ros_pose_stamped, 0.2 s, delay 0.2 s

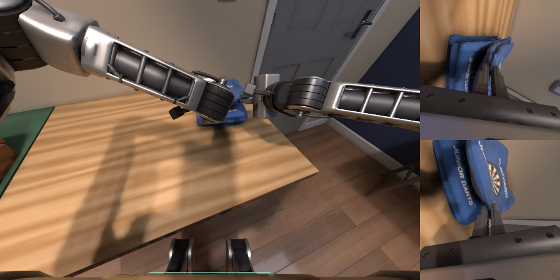R 535 -116 940, 77 38 -51, 53 6 85, 6. L 517 15 939, 84 11 -53, 53 7 85, 7. Base. Head 0 49. Camera 118 0 1200, 66 0 -75, 0 -100 0
right_pose: {position: {x: 0.5345, y: -0.1156, z: 0.9398}, orientation: {x: 0.522, y: 0.694, z: 0.443, w: 0.222}}
right_gripper: {position: 0.0063}
left_pose: {position: {x: 0.5170, y: 0.0150, z: 0.9392}, orientation: {x: 0.577, y: 0.658, z: 0.364, w: 0.320}}
left_gripper: {position: 0.0071}
base: {forward: 0.0000, left: 0.0000, turn_left: 0.000}
head: {pan: -0.001, tilt: 0.851}

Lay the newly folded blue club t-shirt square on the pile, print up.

right_pose: {position: {x: 0.5245, y: -0.1176, z: 0.9223}, orientation: {x: 0.522, y: 0.695, z: 0.442, w: 0.222}}
right_gripper: {position: 0.0062}
left_pose: {position: {x: 0.5066, y: 0.0140, z: 0.9219}, orientation: {x: 0.577, y: 0.658, z: 0.363, w: 0.319}}
left_gripper: {position: 0.0066}
base: {forward: -0.0001, left: 0.0001, turn_left: 0.000}
